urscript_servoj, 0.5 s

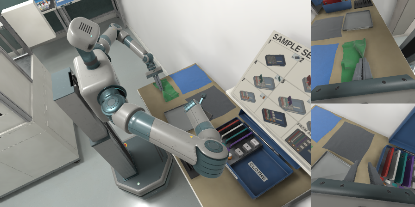R joints 96 62 -124 135 40 -54 71, 522 -269 109, 47 18 -87, 35 -94 0, 38. L joints 65 65 -106 123 89 -29 -45, 404 175 18, 1 -67 -74, -100 -1 0, 3. Torso joints 748. Base. Camera 135 -803 1078, 12 63 -77, 90 -40 -18
servoj([1.6736, 1.0905, -2.1614, 2.3642, 0.6970, -0.9450, 1.2339]) # right
rq_move(180) # right
servoj([1.1411, 1.1299, -1.8542, 2.1523, 1.5477, -0.5013, -0.7829]) # left
rq_move(250) # left
set_torso([0.748])
set_base([0.000, 0.000, 0.0000])

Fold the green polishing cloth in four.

servoj([1.0966, 1.2081, -1.8727, 2.2358, 1.4689, -0.4743, -0.7610]) # left
rq_move(244) # left
set_base([0.000, 0.000, 0.0002])
